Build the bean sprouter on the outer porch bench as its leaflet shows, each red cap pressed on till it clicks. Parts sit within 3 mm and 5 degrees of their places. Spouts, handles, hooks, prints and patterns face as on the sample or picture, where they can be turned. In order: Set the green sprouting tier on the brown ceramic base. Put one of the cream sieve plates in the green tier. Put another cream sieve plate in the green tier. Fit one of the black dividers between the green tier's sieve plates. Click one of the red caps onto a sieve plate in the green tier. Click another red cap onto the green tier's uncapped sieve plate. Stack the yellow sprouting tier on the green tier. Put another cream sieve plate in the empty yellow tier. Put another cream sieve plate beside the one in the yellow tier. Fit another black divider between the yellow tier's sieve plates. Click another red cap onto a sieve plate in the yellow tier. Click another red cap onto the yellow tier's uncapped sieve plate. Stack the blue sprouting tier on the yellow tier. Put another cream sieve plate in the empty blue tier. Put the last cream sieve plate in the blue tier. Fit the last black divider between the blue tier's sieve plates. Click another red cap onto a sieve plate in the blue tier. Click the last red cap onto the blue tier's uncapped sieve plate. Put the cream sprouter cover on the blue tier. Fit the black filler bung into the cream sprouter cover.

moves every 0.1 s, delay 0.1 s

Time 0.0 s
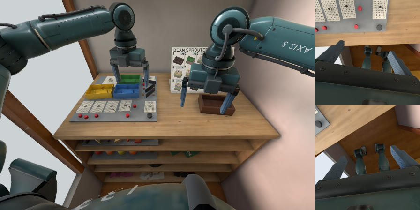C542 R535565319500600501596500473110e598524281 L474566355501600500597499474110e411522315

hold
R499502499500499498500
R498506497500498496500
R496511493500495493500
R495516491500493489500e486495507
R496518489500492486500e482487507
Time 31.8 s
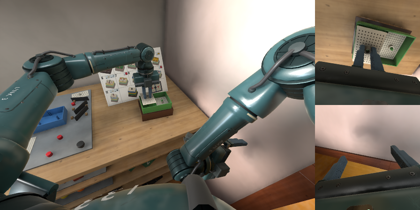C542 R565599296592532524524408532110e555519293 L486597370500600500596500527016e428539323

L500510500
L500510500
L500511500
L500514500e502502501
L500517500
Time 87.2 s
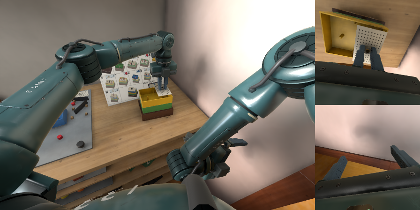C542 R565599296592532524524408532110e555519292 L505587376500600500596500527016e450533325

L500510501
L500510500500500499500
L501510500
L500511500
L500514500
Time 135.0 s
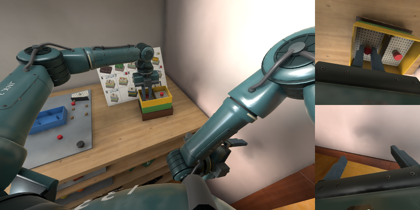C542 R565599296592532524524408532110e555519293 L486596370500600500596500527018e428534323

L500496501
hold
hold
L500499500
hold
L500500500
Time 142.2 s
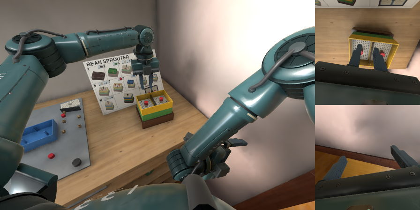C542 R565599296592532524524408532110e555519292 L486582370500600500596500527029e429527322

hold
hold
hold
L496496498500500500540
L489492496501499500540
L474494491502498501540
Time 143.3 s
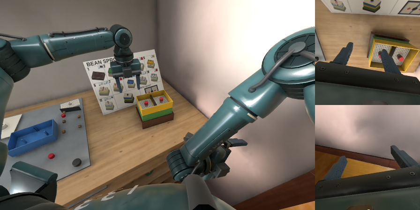C542 R565599296592532524524408532110e555519292 L465581362499600504595500532074e407527314

L449508481502496501500
L449508481503496501500
L448509481503497502500
L449509481502497502500
L449510481502497502500
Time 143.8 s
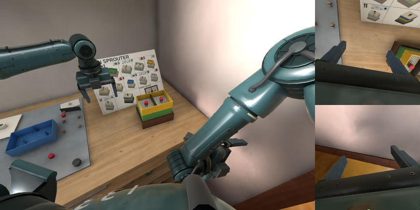C542 R566599296592532524524408532110e555519293 L437585352496599510593500537101e385532295

L448510481502497502500
L448511481502497501500
L449511481503496501500
L449511481503496502500
L449512481502497502500
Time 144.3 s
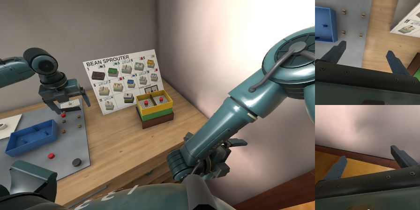C542 R566599296592532524524408532110e555519292 L409591341493599514590500543101e371540271

L450513481502497501500e493513456
L450513481503497501500e497515460
L451514481503497501500
L453514482502497502500
L459514485502497502500
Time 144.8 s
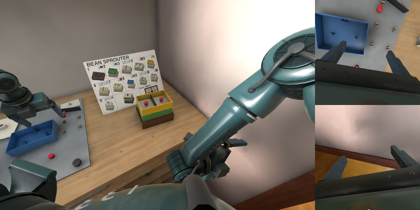C542 R566599296592532524524408532110e555520293 L382598331490598519588500548101e368547248

L467513488502498501500
L479511492
L488508495500499500500
L495505498
Le500503499
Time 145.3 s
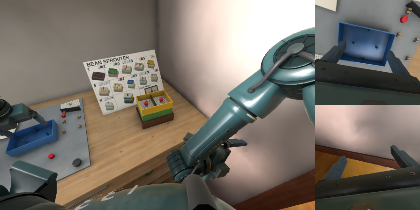C542 R565599296592532524524408532110e555520293 L366604325488597521586500551101e369548239

hold
hold
hold
hold
L501499501
hold
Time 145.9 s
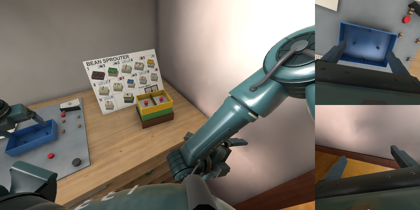C542 R565598296592532524524408532110e556519292 L366604325488597521586500551101e369548239

hold
hold
L500507499501499500500
L500515498501498500500
L500523498
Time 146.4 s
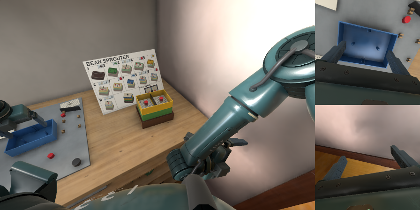C542 R565598296592532524524408532110e555519292 L366606325487597522586500552101e369548239

L499526500e500501503
L499522500e500502503
L500515500e500501502
L500508500e500501501
hold
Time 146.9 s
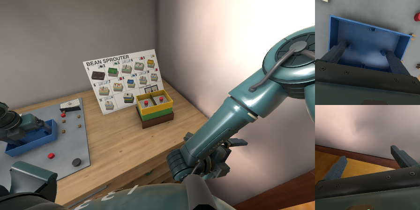C542 R565599296592532524524408532110e555519292 L366617324487597521585499552101e369549239

hold
L500499500500500501478
hold
hold
hold
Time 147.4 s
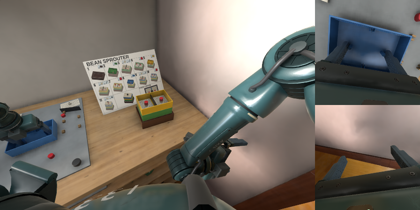C542 R565599296592532524524408532110e555519292 L366617324487597522585500552087e369549240

hold
hold
L501499500500500499494
L501494500
L503487501500500500500
L516480504
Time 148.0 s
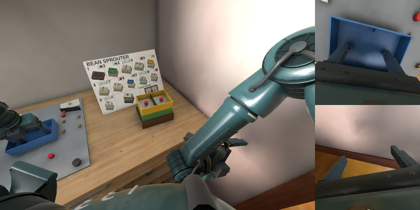C542 R565599296592532524524408532110e555519292 L366615324487597522585499552085e369549239

L531477509500501500500
L542478513500502501500
L548481515500502500500e499498526
L550483515500502500500
L550483515500502500500
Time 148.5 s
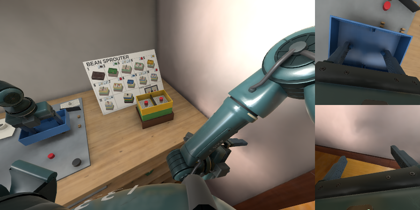C542 R565599296592532524524408532110e555519292 L386604330487597522586500550085e368547246

L551485515500502500500
L551485515500502500500
L551485515500503500500
L551486515
L551487516500502499500
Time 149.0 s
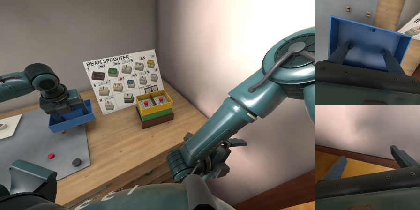C542 R565599296592532524524408532110e555519293 L414596338488597522588501547085e370541268

L551487516500502499500
L551487515500502500500e524482545
L552486515501503500500e528480543
L552487516e532482541
L551488515500502499500e535485538
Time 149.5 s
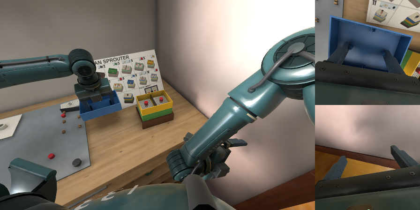C542 R565599296592532524524408532110e555519293 L441589347489597523590500543085e383532293

L552488515500502499500e539485536
L552488515500503500500
L552490515500503500500
L551491515
L551491515500502499500
